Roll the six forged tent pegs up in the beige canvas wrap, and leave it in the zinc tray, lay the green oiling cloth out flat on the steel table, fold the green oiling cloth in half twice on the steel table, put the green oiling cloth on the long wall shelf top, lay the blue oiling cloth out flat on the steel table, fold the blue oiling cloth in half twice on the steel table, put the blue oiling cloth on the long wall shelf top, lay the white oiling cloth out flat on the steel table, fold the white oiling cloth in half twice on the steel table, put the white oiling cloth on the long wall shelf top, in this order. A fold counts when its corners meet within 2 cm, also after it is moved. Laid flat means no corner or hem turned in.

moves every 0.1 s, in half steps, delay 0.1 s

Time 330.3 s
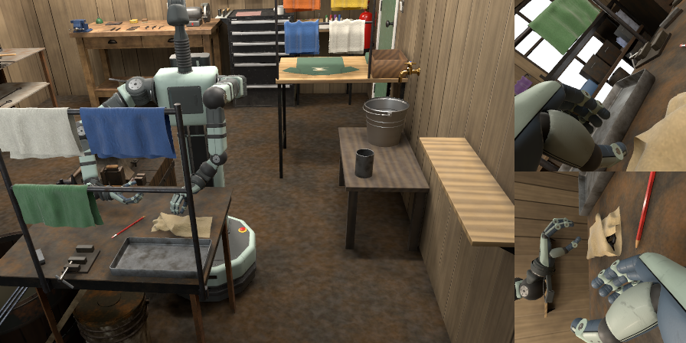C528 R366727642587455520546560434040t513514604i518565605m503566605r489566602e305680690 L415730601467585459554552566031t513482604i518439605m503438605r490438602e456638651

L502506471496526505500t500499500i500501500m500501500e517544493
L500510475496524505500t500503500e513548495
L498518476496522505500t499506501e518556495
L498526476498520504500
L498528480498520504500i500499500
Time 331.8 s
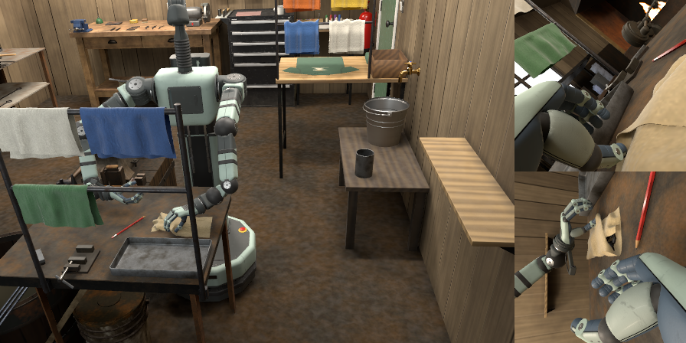C528 R366727642587455520546560434040t513514604i518565605m503566605r489566602e304680690 L408741592448580469568560541031t512482604i518439605m503439605r490439602e462668652

L483498503
L486500503500498500500
L489498504
L490496503
L495498503
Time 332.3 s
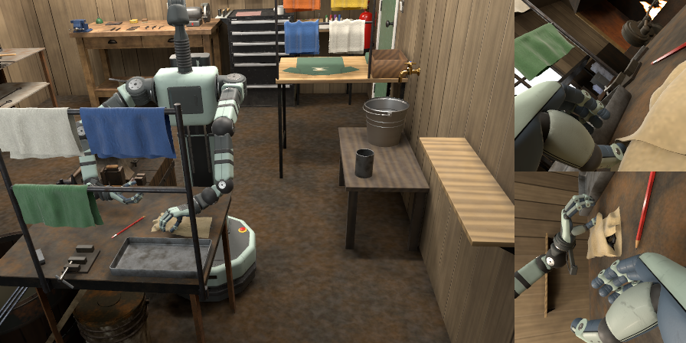C528 R366727642587455520546560434040t513514604i518565605m503566605r489566602e304680690 L404741592449580469568560542031t512483604i518439605m503439605r490439602e460667652

hold
hold
hold
L498498504
L494496506500498500500
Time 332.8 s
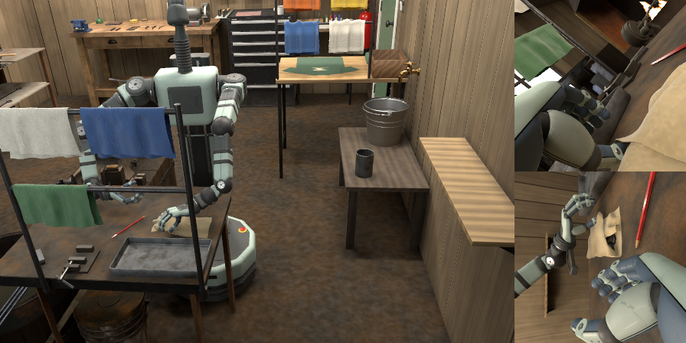C528 R366727642587455520546560434040t513514604i518565605m503566605r489566602e304680690 L403742592449580469568560542031t512483604i518439605m503439605r490439602e459667652

L491494508500496500500
L486494512498496501500
L480494514498496501500
L476494511500494500500
L475496509502494499500
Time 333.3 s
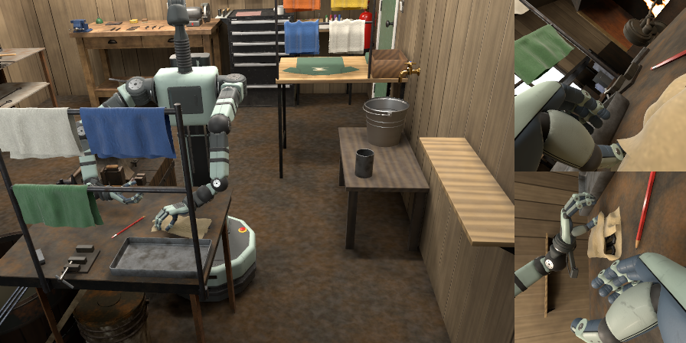C528 R366727642587455520546560434040t513514604i518565605m503566605r489566602e304680690 L400741594450580466567561544031t512483604i518439605m503439605r490439602e457664652

L473494509502494499500
L474494508499494498500
L476494507499494498500
L476496507e494498501
L481496506502496499500e502498499
